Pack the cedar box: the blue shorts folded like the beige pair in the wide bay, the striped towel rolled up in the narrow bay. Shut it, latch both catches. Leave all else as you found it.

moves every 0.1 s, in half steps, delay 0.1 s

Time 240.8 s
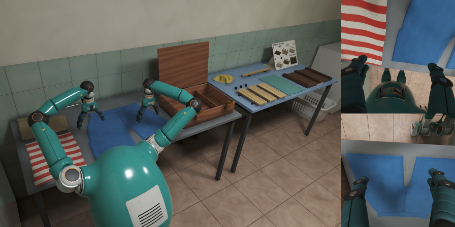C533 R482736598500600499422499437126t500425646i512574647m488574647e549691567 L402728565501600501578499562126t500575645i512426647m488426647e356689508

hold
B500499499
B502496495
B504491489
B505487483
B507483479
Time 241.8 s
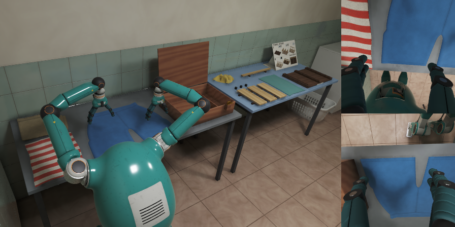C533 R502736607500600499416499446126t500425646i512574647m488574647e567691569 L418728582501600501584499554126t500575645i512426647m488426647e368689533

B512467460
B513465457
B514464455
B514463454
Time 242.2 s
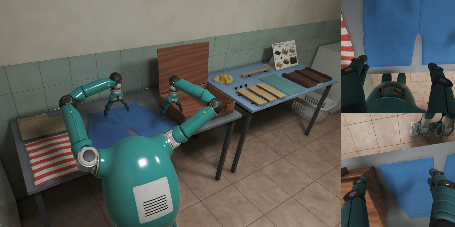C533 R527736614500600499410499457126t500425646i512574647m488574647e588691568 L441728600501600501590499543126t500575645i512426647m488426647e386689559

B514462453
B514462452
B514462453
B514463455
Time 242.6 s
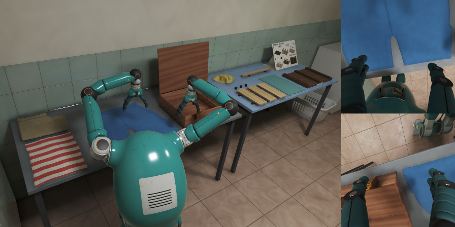C533 R556736619500600499405499470126t500425646i512574647m488574647e610691564 L469728618501600500596499529126t500575645i512426647m488426647e408689585

B514465457
B513467459
B512469462
B511472465
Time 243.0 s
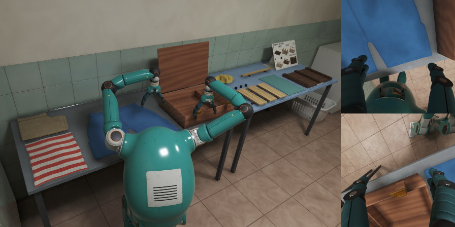C533 R583736619499600499401499483126t500425646i512574647m488574647e628691559 L496729630501600500599499516126t500575645i512426647m488426647e431689604

B509475468
B508479473
B507482478
B506486482
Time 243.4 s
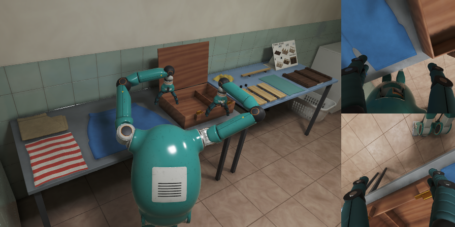C533 R602736617499600499400499492126t500425646i512574647m488574647e640691553 L516728636501600500600499507126t500575645i512426647m488426647e448689616

B504490487
B502495493
hold
hold
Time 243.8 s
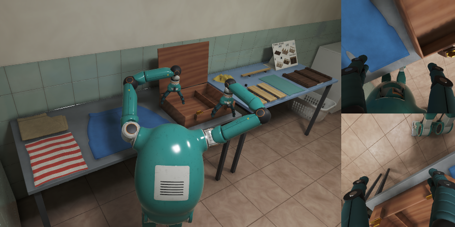C533 R608736616499600499400499495126t500425646i512574647m488574647e643691552 L524728637501600500600499504126t500575645i512426647m488426647e453689619

hold
hold
hold
Re513518511
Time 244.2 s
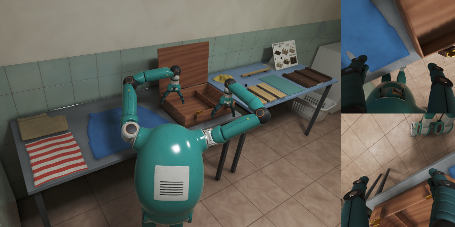C533 R608736616499600499400499495126t500425646i512574647m488574647e643691552 L523728637501600500600499504126t500575645i512426647m488426647e452689619

Re528538524
Re530546532
Re526544532
Re522540531
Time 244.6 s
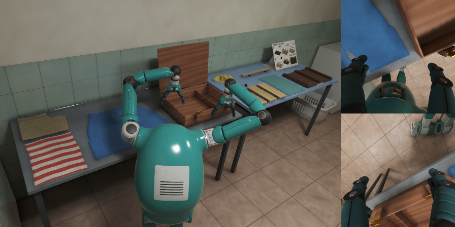C533 R608736616499600500400499495126t500425646i512574647m488574647e649700558 L523728637501600500600499504126t500575645i512426647m488426647e452689619

Re518536529
Re514530523
Re509524521
Re507520518
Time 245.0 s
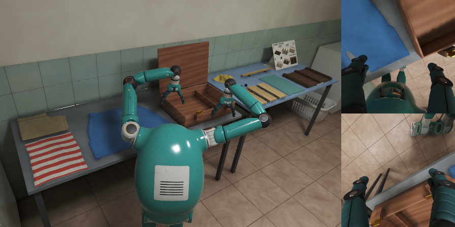C533 R608736616499600500400499495126t500425646i512574647m488574647e652706563 L523729637501600500600499504126t500575645i512426647m488426647e452689619

Re505516516
hold
Re503510510
hold
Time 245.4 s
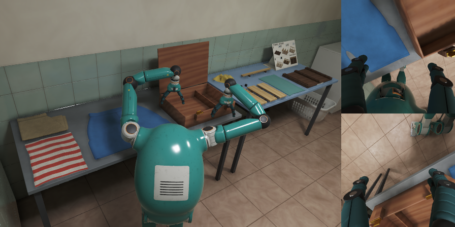C533 R608736616499600499400499495126t500425646i512574647m488574647e653709565 L523728637501600500600499504126t500575645i512426647m488426647e452689619

Re503510510
hold
Re503508508
hold
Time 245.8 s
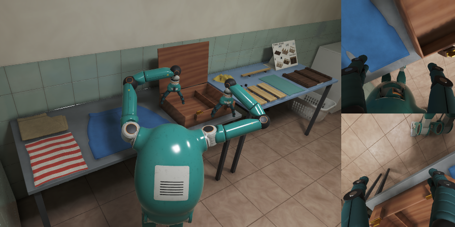C533 R608736616499600499400499495126t500425646i512574647m488574647e653711567 L523728637501600500600499504126t500575645i512426647m488426647e452689619

hold
R488500497500498500500t500506500i500494500m500494500e501504512 L491500509500498500500t500494500i500506500m500506500
R473500492500496500500t500512500i500488500m500488500 L479500517500496500500t500488500i500512500m500512500
R457500487500494500500 L466502526500494500500t500488500i500512500m500512500
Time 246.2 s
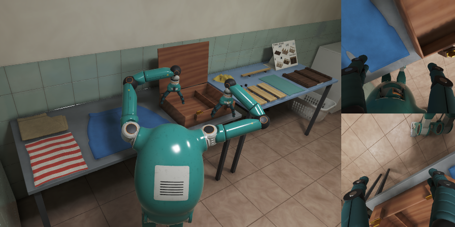C533 R606736616499600500400499494125t500428646i512570647m488570647e653711569 L522728639501600500600499505125t500572646i512429647m488429647e451690619

R445500484500492500500t500510499i500490499m500490499 L454504535500492500500t500490500i500511500m500511500
R431500483500488500500t500507500i500489500m500489500 L445506544500490500500t500493500i500511500m500511500
R421500483500486500500t500506500i500489500m500489500 L437510552500488500500t500495500i500511500m500511500
R419500486500486500500t500505500i500488500m500488500 L433512553500488502500t500495500i500511500m500511500
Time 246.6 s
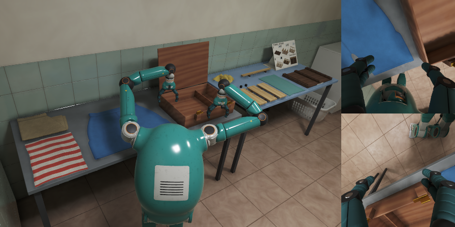C533 R593736612500600500401500487098t500441646i512556647m488556647e650708578 L511729647501600500599499512098t500559646i512444647m488444647e443693619

R419502490500486502500t500506500i500489500m500489500 L433514553500488502500t500494500i500511500m500511500
R421502493500486502500t500507500i500488500m500488500 L437516550500488500500t500493500i500511500m500511500
R424502497500486500500t500508500i500488500m500488500 L439520550500488500500t500492500i500511500m500511500
R426502501500486500500t500509500i500489500m500489500 L439522550500486502500t500491500i500512500m500512500
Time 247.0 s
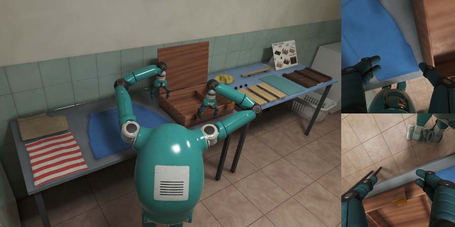C533 R576737609500600500403500476078t500448646i512543647m488543647e642703594 L497733658501600500598499521078t500552646i512457647m488457647e436697619

R428502505500486502500t500509500i500495500m500495500e452478557 L439524548500486502500t500491500i500505500m500505500
R432502509500486502500t500509500i500495500m500495500e449478552 L441524546500488500500t500491500i500505500m500505500
R435504511500488502500t500509500e445482550 L441526546500488500500t500491500
R433508519500488502500t500501500e443484548 L441526546502488500500t500499500i500501500m500501500
